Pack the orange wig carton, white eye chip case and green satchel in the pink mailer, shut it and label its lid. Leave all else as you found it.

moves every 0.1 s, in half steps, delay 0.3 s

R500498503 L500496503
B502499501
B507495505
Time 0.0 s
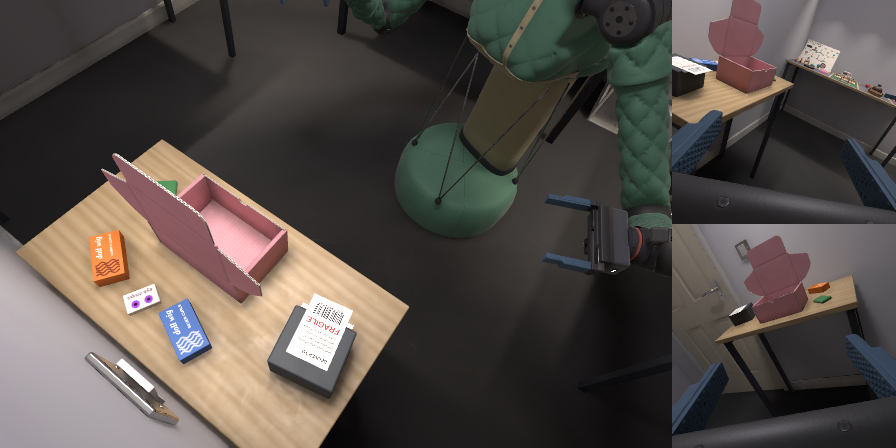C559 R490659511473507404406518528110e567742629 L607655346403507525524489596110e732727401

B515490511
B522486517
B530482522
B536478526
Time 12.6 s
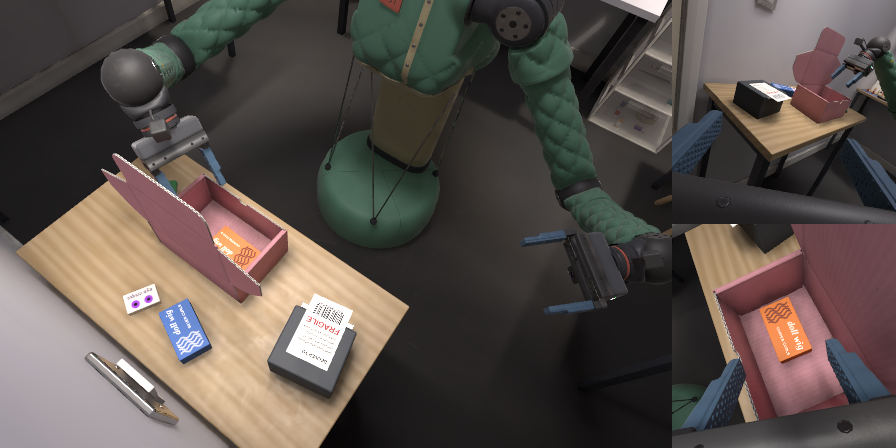C559 R446660364537580452420501440075e403688494 L595655322401507485484489598110e690727421

R411556575499548502500e490528614
R421574551498550499500e503534593
R447582516498538499500e513538556
R475586489500522500500e522542521
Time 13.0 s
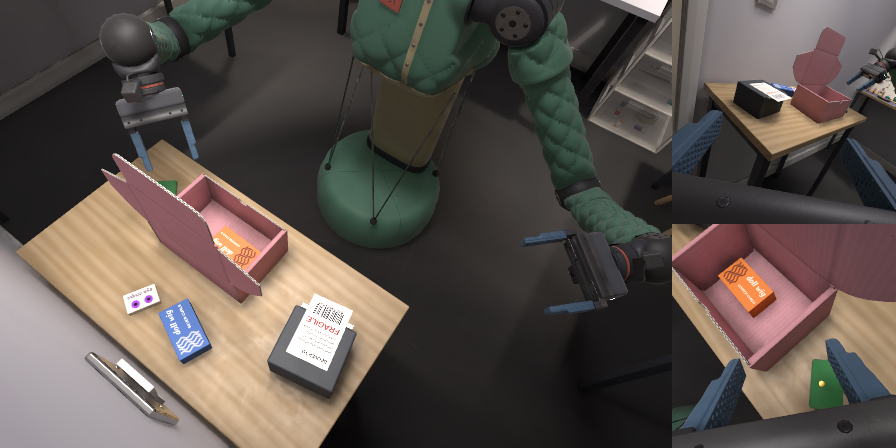C559 R426667384517579442404499472075e398693519 L595655322401507485484489598110e690727422

R496572473
R502558478
R502530488
R500510500
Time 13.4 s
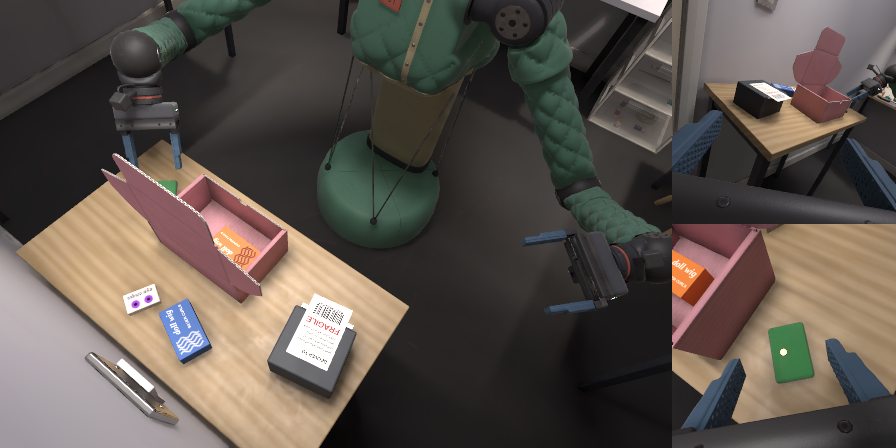C559 R419684384506579439401500490075e401700527 L595655322401507485484489598110e690727421

hold
hold
R501508496498500499500
R501520490
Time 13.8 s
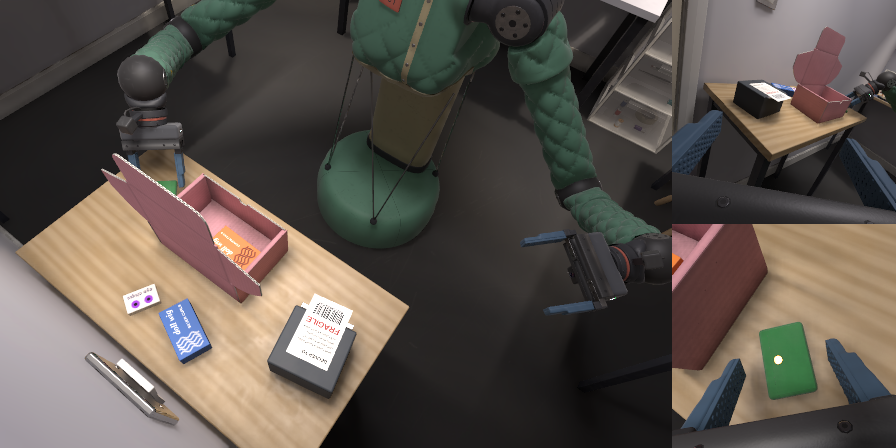C559 R419688382506579439401500490075e402701527 L595655322401507485484489598110e690727422

R501526490
R499522492497498500500
R501514496
hold
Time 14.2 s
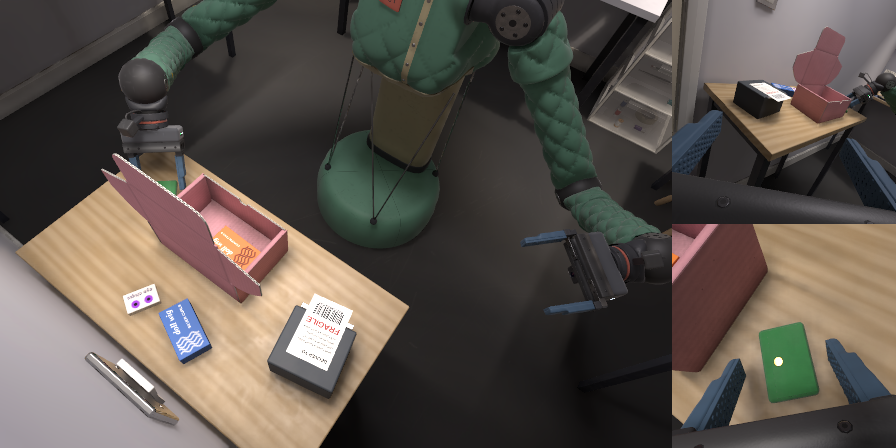C559 R419692380506579439401500490075e403703527 L595655322401507485484489598110e690727422

hold
R500498503500500500471
hold
hold
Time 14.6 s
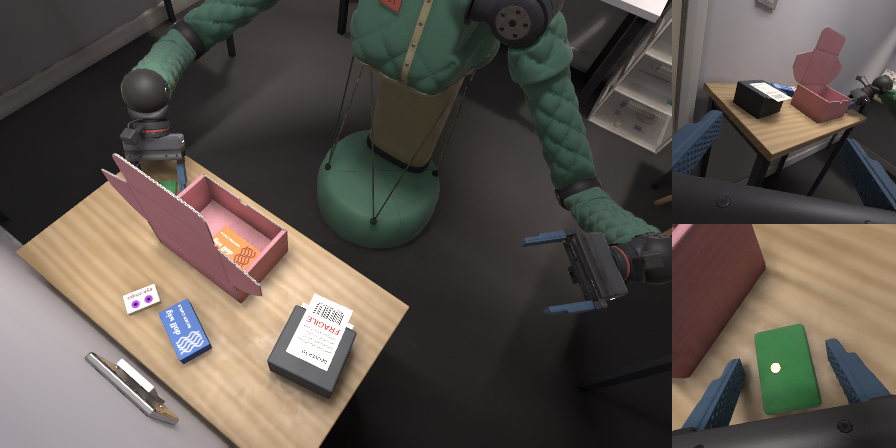C559 R420694380507578438401500489075e404704527 L595655322401507485484489598110e690727422

hold
hold
hold
hold
hold
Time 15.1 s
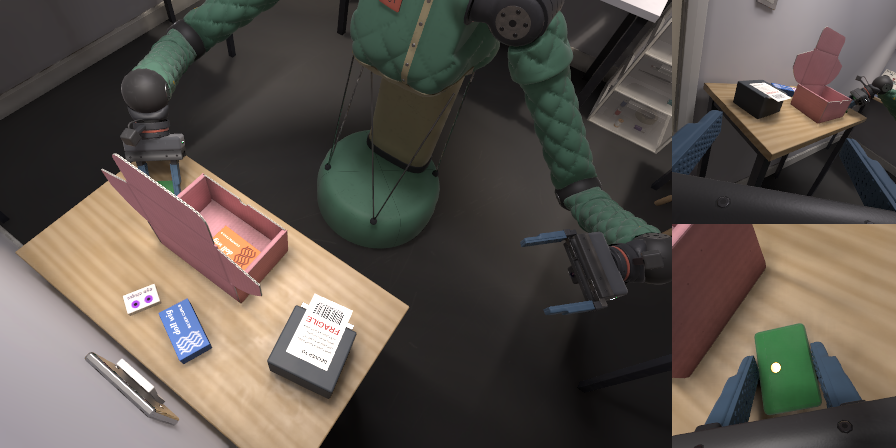C559 R420694380507578438401500489049e404704527 L595655322401507485484489598110e690727422

R500472503
R502442504500498500500
R505410509501486498500
R514394514504474498500
R536392501504466498500e482454438
R558398481503460500500e492458413
R577420458503460500500e506468396
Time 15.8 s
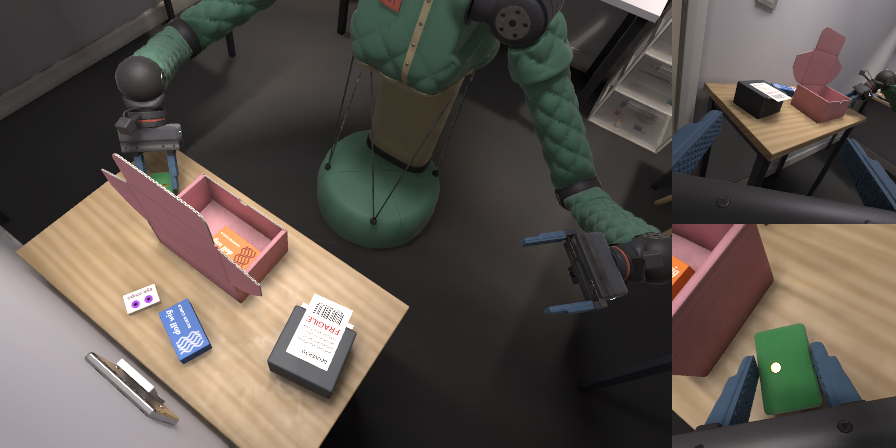C559 R420682381511579439401501483049e400697523 L595655322401507485484489598110e690727422

R586434444502462501500e516470388
R594458435500466503500e527480390
R596470429499468502500e534482391
R593484427499470502500e541488396
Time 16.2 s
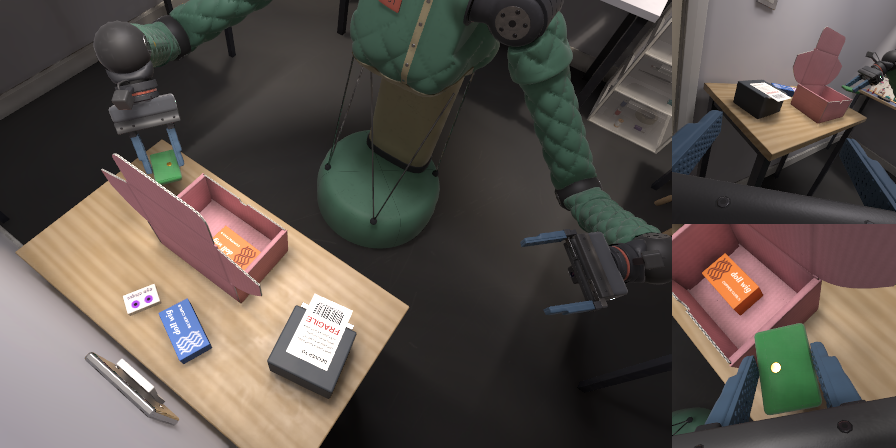C559 R433663375526580447409501457049e400689504 L595655322401507485484489598110e690727421

R591494422497468500500e545490397
R584508422497466500500e550496403
R576518425497466497500
R553526440495468496500
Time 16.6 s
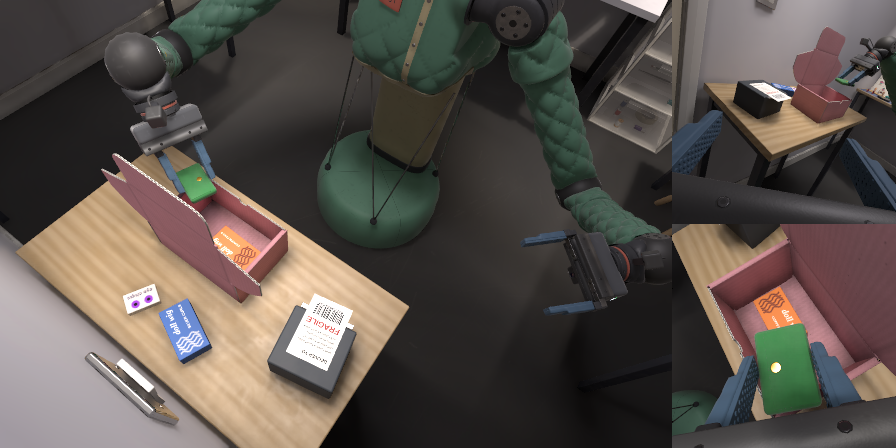C559 R454659358538581455424500436049e407686483 L595655322401507485484489598110e690727422

R526530462497474495500
R508520484498486496500
hold
hold
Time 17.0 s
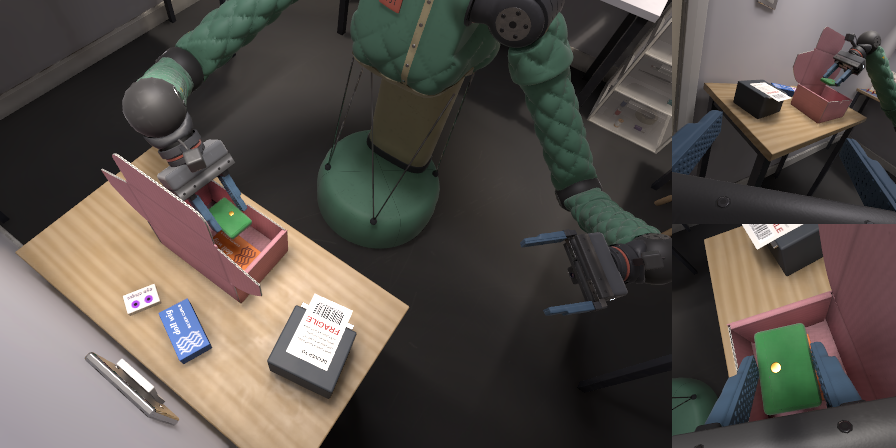C559 R466664345549579463440500420049e415686470 L595655322401507485484489598110e690727421

hold
R499518502
R499542502
R497564503499498502500
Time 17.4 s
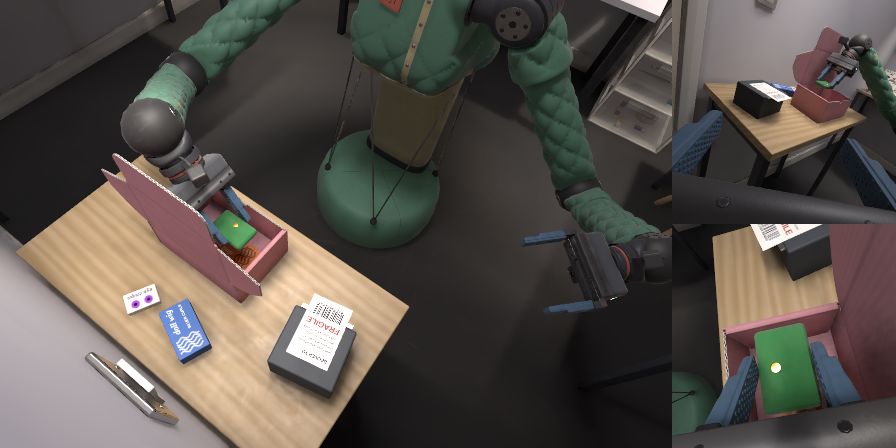C559 R466665344551578464442500419049e416687470 L595655322401507485484489598110e690727421

R499566504e514534514
R499560504e514532512
R500546503e512524507
R499534502e507516504
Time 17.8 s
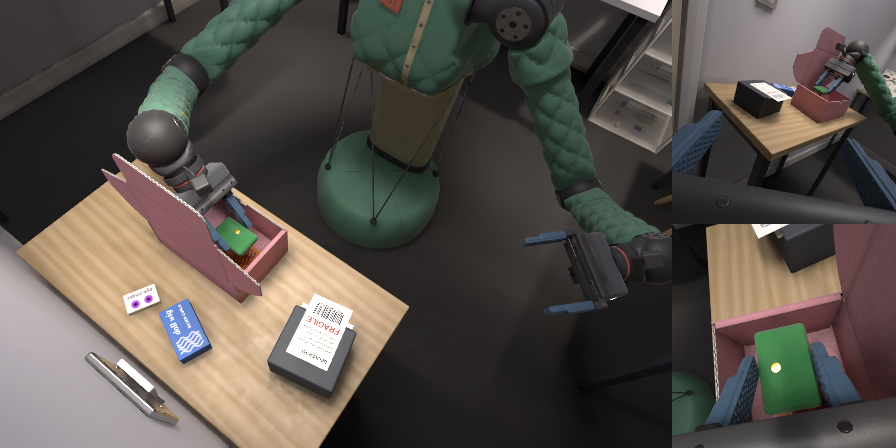C559 R466674344550579464442500418049e417692473 L595655322401507485484489598110e690727421

R500524503500500500514e509512502
R499514504e507508498
hold
hold
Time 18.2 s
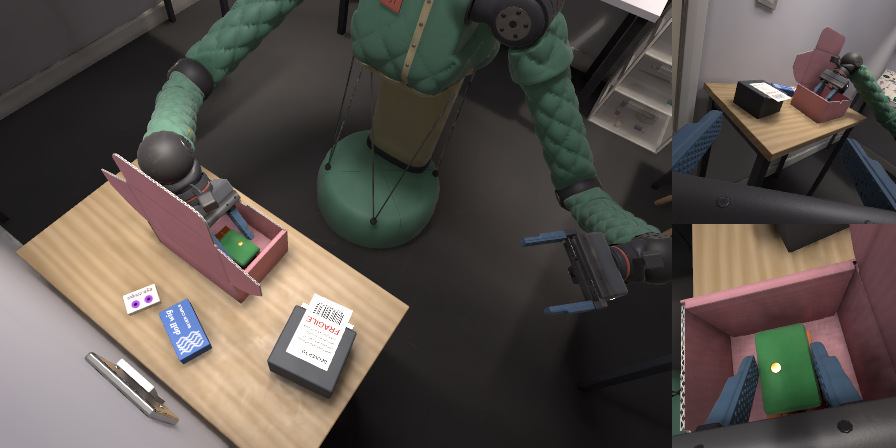C559 R466685344550579464442500418049e418696476 L595655322401507485484489598110e690727422

hold
hold
hold
Re483474499
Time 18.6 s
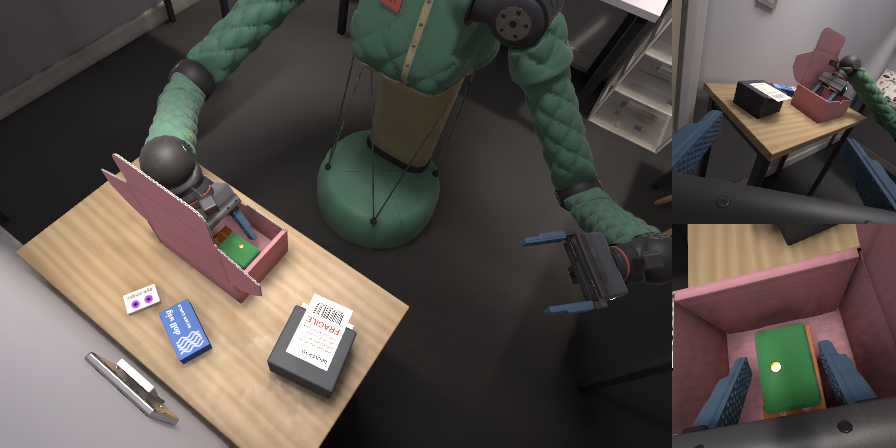C559 R466686344550579464442500418063e418696476 L595655322401507485484489598110e690727422

Re461450506
R499494502e453436510
R500496503500500500500e457434508
Re461434506
Re462432505
Re466432503
